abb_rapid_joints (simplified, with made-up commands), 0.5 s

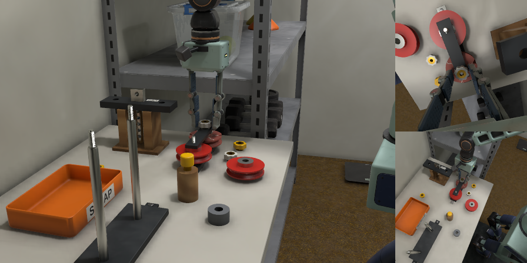R joints 31 30 37 107 -22 50 -82, 496 -13 82, 0 1 -100, 99 15 0, 38. Torso joints 337. Base. Camera 22 854 405, 47 -82 -34, -87 -49 -1
MoveAbsJ [30.9,29.7,36.8,107.2,-22.2,50.3,-81.9], v10, fine, tool0;
g_MoveTo 37.9;
Set_torso [336.7];
Set_base [0.0,0.0,0.0];

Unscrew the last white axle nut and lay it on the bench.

MoveAbsJ [18.8,26.7,21.4,106.8,-12.5,48.8,-26.8], v150, fine, tool0;
